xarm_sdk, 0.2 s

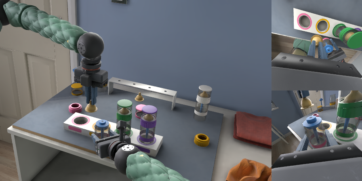R 573 0 74, 27 94 -22, 96 -27 0, 54. L 582 78 180, 0 0 -100, 41 -91 0, 11. Base. Camera 63 -633 675, 65 61 -45, 71 -70 6
right.set_servo_cartesian([572.8, 0.0, 74.2, -179.4, -77.4, 73.6])
right.set_gripper_position(420)
left.set_servo_cartesian([582.2, 78.1, 180.4, -179.8, 0.0, 24.1])
left.set_gripper_position(83)
base.move(0.0, 0.0, 0.0)

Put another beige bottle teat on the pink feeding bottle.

right.set_servo_cartesian([572.7, -0.9, 73.8, -179.2, -77.4, 73.4])
right.set_gripper_position(382)
left.set_servo_cartesian([576.4, 28.4, 196.0, -180.1, 0.1, 24.0])
left.set_gripper_position(62)
